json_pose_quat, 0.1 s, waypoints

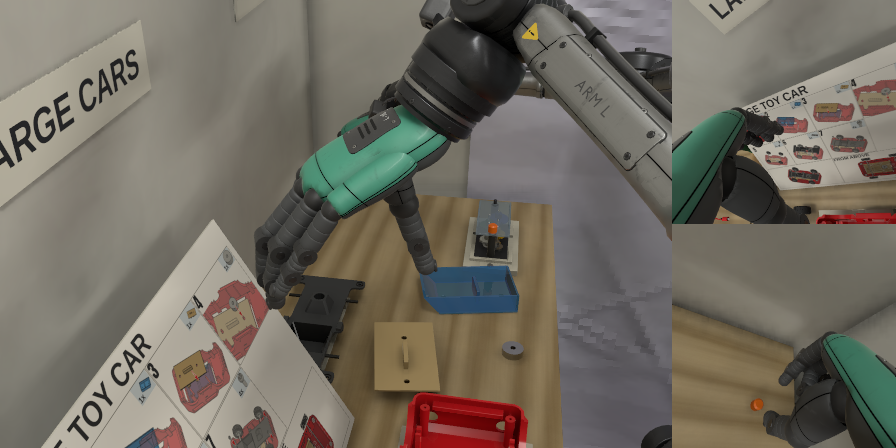R 379 -729 61, 0 0 -100, 75 -66 0, 18, tips 15 24 124, 15 70 126, 6 43 74, -10 41 66, -21 39 59. L 511 -11 339, 0 0 -100, -100 0 0, 96, tips 15 12 123, 21 -106 124, 4 -106 125, -13 -107 122, -28 -104 102. Base. Camera 585 465 654, -12 -86 -50, -99 15 -3
{"right": {"position": [0.379, -0.729, 0.061], "rotation": [0.001, 0.911, 0.413, 0.002], "gripper": 0.018, "thumb": [0.015, 0.024, 0.124], "index": [0.015, 0.070, 0.126], "middle": [0.006, 0.043, 0.074], "ring": [-0.010, 0.041, 0.066], "little": [-0.021, 0.039, 0.059]}, "left": {"position": [0.511, -0.011, 0.339], "rotation": [0.001, -0.707, 0.707, -0.001], "gripper": 0.096, "thumb": [0.015, 0.012, 0.123], "index": [0.021, -0.106, 0.124], "middle": [0.004, -0.106, 0.125], "ring": [-0.013, -0.107, 0.122], "little": [-0.028, -0.104, 0.102]}, "base": [0.000, 0.000, 0.000]}

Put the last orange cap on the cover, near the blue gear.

{"right": {"position": [0.380, -0.729, 0.033], "rotation": [0.003, 0.911, 0.413, 0.007], "thumb": [0.016, 0.024, 0.124], "ring": [-0.010, 0.041, 0.065], "little": [-0.022, 0.039, 0.059]}, "base": [0.000, 0.000, 0.001]}
